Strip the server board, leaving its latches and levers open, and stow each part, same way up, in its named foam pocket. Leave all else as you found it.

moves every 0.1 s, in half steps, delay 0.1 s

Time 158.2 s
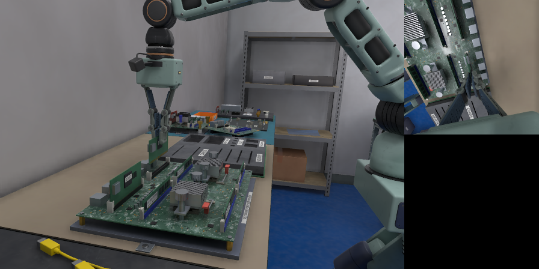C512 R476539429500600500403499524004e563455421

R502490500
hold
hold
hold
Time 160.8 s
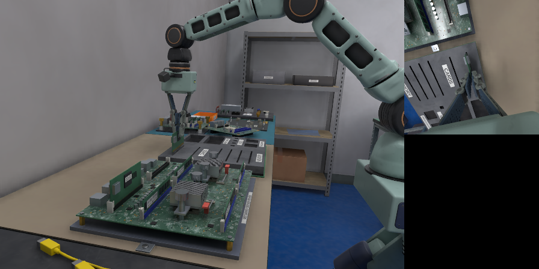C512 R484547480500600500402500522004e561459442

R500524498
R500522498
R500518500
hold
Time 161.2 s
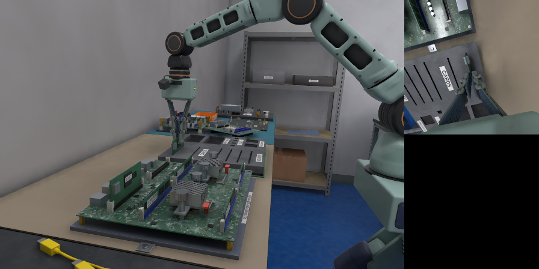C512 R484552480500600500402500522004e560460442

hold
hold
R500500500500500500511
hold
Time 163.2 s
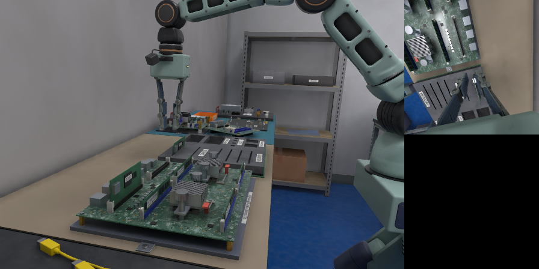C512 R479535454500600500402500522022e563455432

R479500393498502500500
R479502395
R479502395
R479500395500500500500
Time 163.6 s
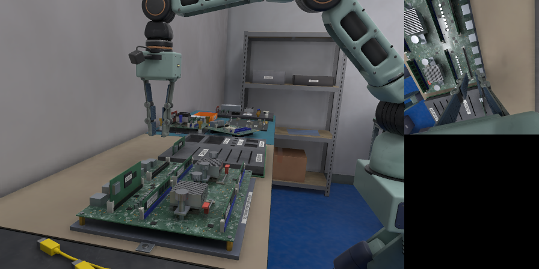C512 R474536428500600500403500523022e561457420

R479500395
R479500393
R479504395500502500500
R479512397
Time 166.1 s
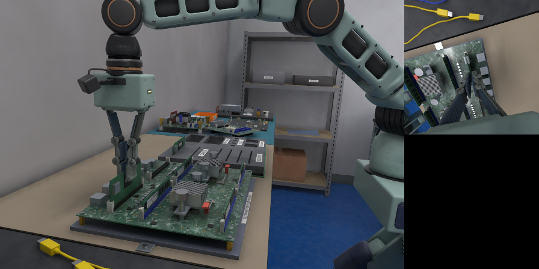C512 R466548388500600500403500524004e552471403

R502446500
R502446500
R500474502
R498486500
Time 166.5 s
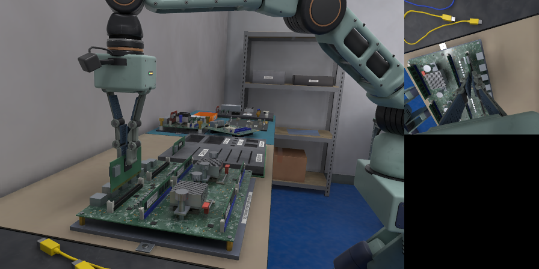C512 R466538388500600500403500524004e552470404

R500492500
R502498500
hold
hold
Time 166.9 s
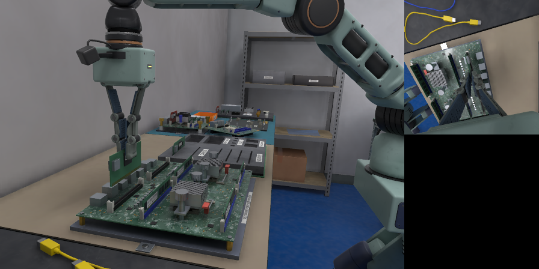C512 R466537388500600500403500524004e552471404

R500490504
R505480514
R514474539
R523478565
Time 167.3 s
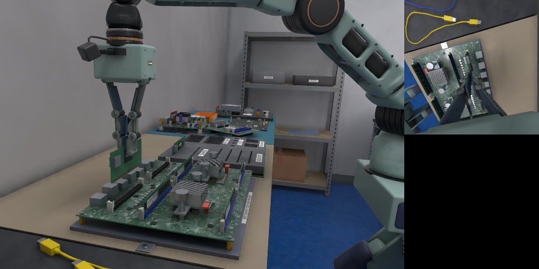C512 R467535390500600500403500524004e553470405

R530484585
R534492594
R535496600
R537498602
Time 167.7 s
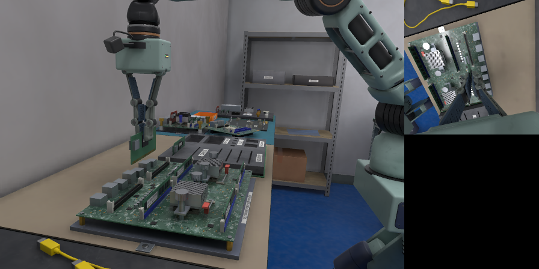C512 R474531409500600500403500524004e562457414

R537498600500498500500
R535498598
R535500600
R535500600
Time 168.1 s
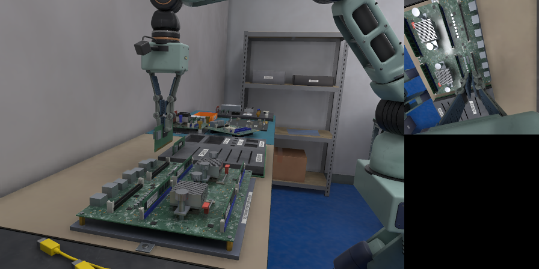C512 R482531432499600500403499523004e569450422

R535498598
R537500596
R535500598
R535504598
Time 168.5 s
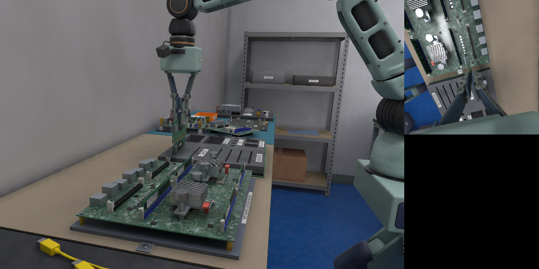C512 R490531453500600500403500523004e573447430

R535516596500498498500
R532530589
R523548565
R514560539502500500500
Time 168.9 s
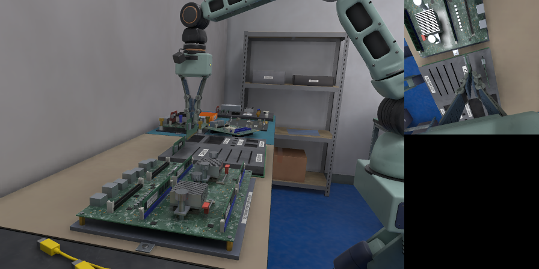C512 R496535471500600499402500522004e573448436

R507550518
R502532506
R500514500
R500506498
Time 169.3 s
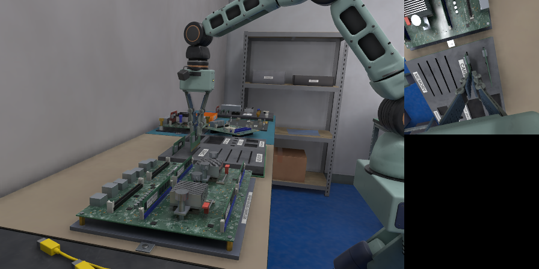C512 R498546477500600500402500522004e571449438

hold
hold
R500508498
R500516498
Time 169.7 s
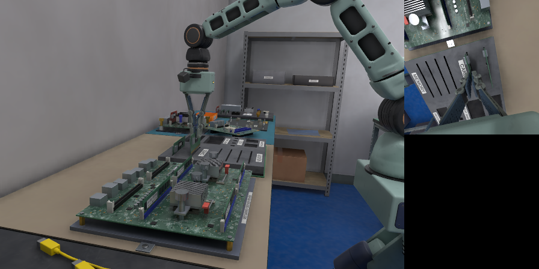C512 R498546477500600500402500522004e571449438

R498522500
R498522500
R500522500
R502518500
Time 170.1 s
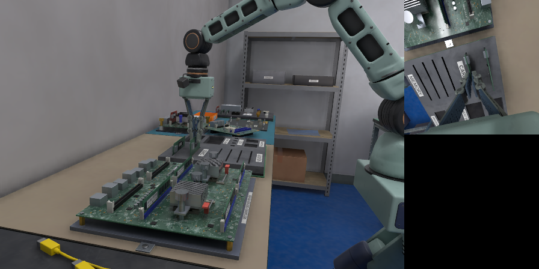C512 R498551477500600500402500522004e569451438

R500510500
R500504500
hold
hold
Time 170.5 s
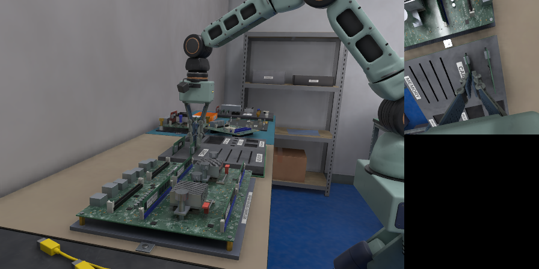C512 R498553477500600500402500522004e569451438

R500500500500500500511
hold
hold
hold
hold
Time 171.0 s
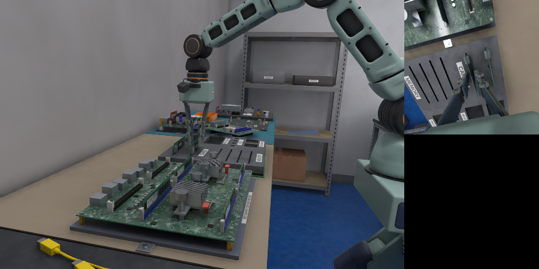C512 R498553477500600500402500522017e569451438

hold
R500488500
R500474500
R500460498
R500452490500500500483
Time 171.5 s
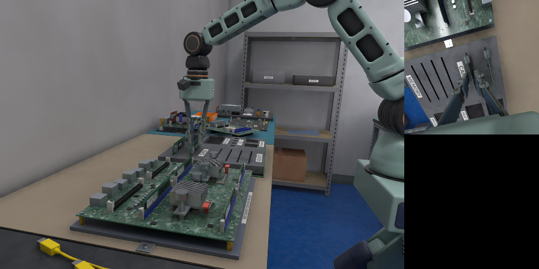C512 R498549477500600500402500522017e571450438

R498456462
R499470434500502500500
R498484412
R497496402500502500500
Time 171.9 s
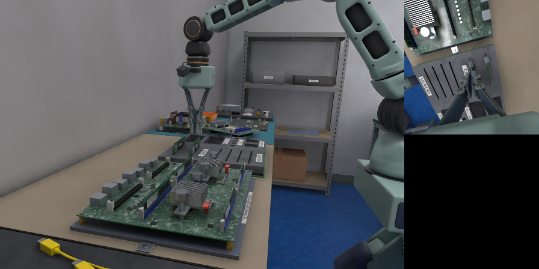C512 R498541466500600500403500523000e575446432

R496508404
R496520416
R499534442
R499542472
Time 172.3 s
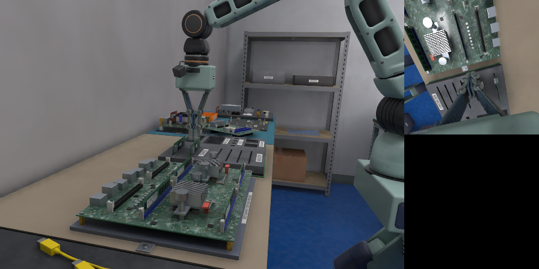C512 R497544447500600501403500523000e576445426

R500540492498502500500
R500530498
R502516500
hold
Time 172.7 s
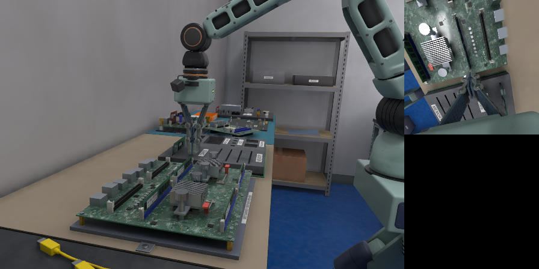C512 R497552445500600500403500524000e574446425

hold
hold
R498506502
R498512502
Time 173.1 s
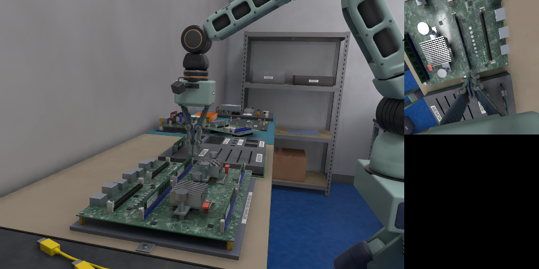C512 R497552445500600500403500524000e574446425

R500514506
R502514510
R503516512
R502518510
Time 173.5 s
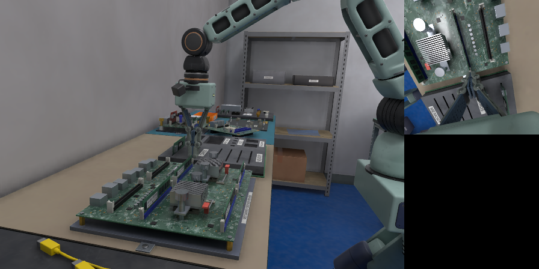C512 R497553447499600500403500524000e574446426

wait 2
R500510496
hold
R500508496
R500496496
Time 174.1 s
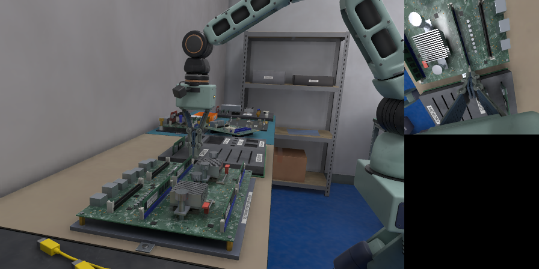C512 R497554448499600500403500524000e573447427

R500482496
R500458494
R497444488500500500518
R490450462
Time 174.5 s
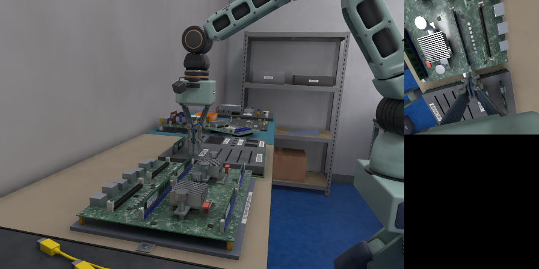C512 R497548447500600500403500524000e576445426

R483468435
R478490413
R478510411
R483532433
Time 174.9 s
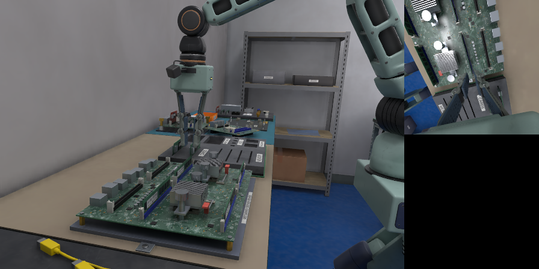C512 R494543432500600500403500524018e575446420

R490544464
R497544486
R500532496
R500516500
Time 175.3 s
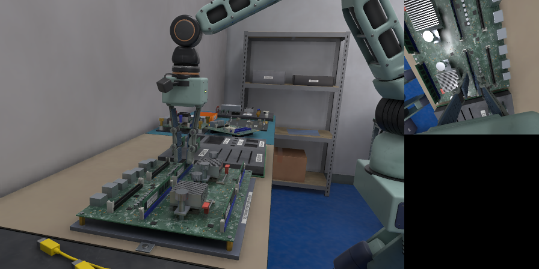C512 R492551425500600500403500524018e572448418

hold
hold
hold
R500500502500500500482
hold
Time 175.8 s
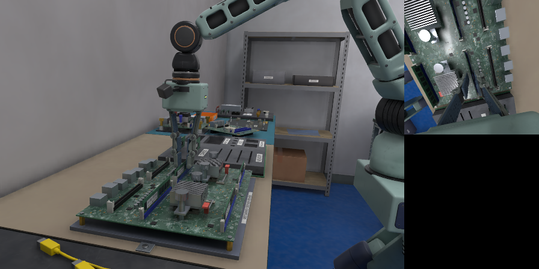C512 R492553425500600500403500524018e572448418

hold
hold
R500500500
hold
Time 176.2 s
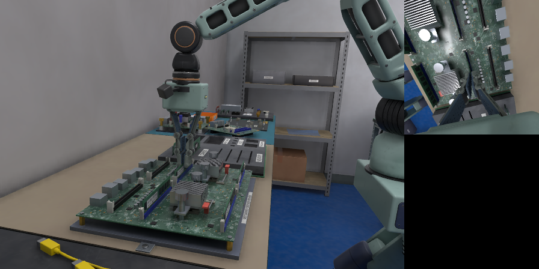C512 R492553425500600500403500524002e572448418

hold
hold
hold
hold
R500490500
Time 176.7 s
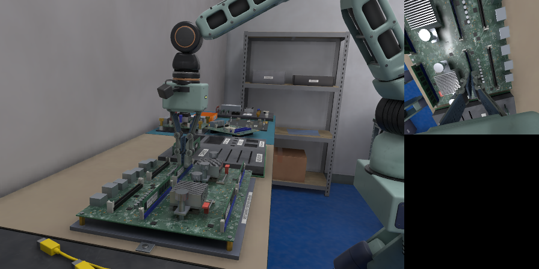C512 R492553425500600500403500524002e572448418

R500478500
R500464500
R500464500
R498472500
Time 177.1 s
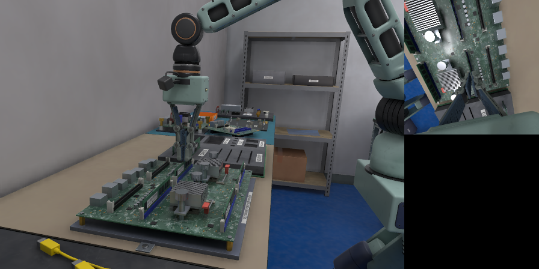C512 R492547425500600500403500524004e574447419

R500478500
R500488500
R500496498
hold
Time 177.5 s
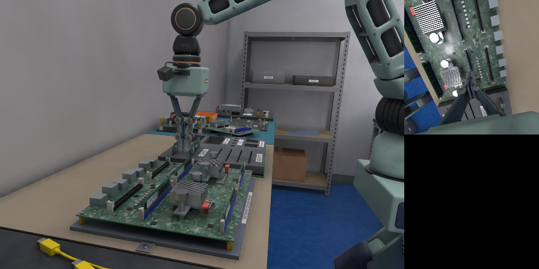C512 R492544425500600500403500524000e575446419

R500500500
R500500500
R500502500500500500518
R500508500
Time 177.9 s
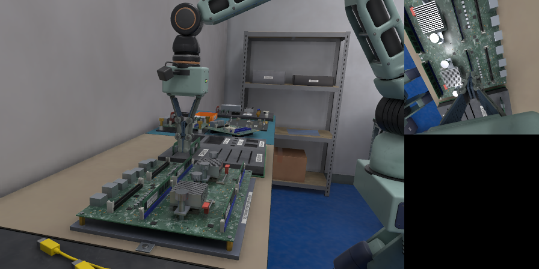C512 R492544425500600500403500524000e575446419

R500514500
R500520500
R500522500
R500524500
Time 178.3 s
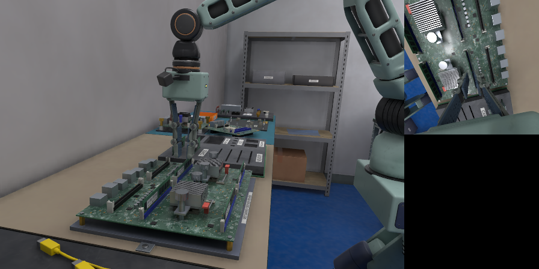C512 R492548425500600500403500524018e573447418

R500524500
R502520500
R500518500
hold
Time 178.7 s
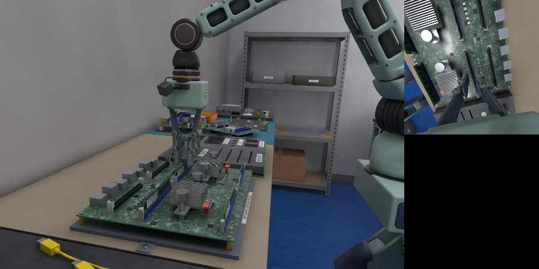C512 R492552425500600500403500524018e572448418

R500504500
hold
hold
R500500500500500500482
hold
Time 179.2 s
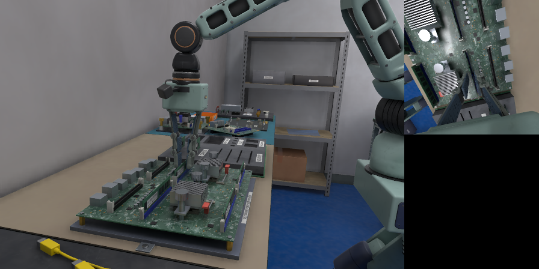C512 R492553425500600500403500524018e572448418

hold
hold
hold
hold
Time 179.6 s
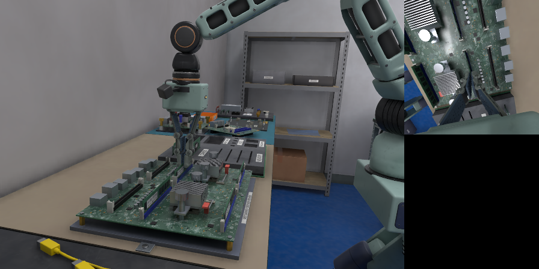C512 R492553425500600500403500524002e572448418

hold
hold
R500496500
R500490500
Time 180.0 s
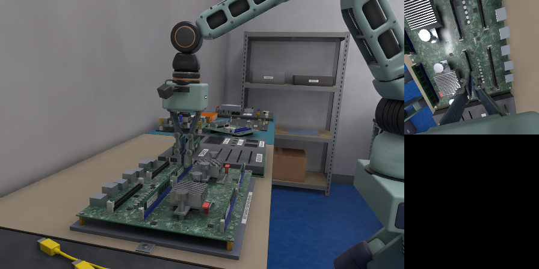C512 R492553425500600500403500524002e572448418

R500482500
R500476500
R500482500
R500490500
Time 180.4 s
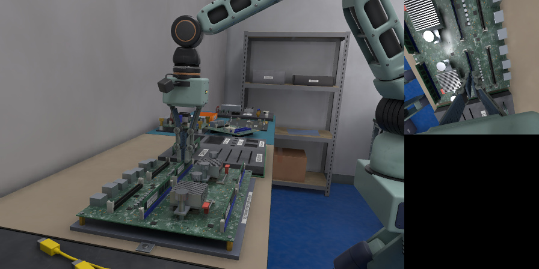C512 R492549425500600500403500524004e573447418

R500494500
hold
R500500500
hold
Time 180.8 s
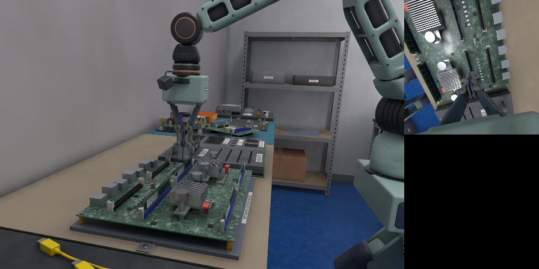C512 R492548425500600500403500524000e573447418

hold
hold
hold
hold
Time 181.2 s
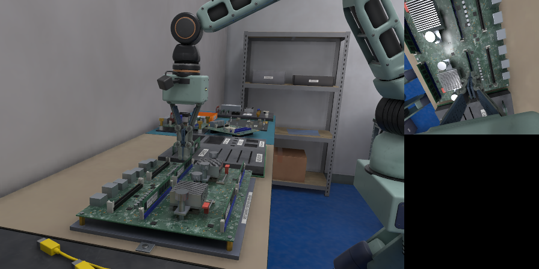C512 R492548425500600500403500524000e573447418

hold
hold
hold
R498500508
